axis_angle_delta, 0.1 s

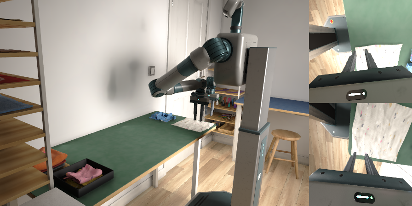R 299 -264 870, 1 1 -100, 100 2 1, 34. L 282 -46 878, 1 0 -100, 100 6 1, 33. Base. Camera -464 1469 1396, 58 -78 -24, -80 -61 2

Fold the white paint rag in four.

right position: -2.8 -0.8 -1.6; rotation: 0.74 -0.66 0.09 0.5
left position: -1.4 -1.6 -2.1; rotation: -0.22 -0.15 -0.96 1.6
base: 0.0 0.0 0.0
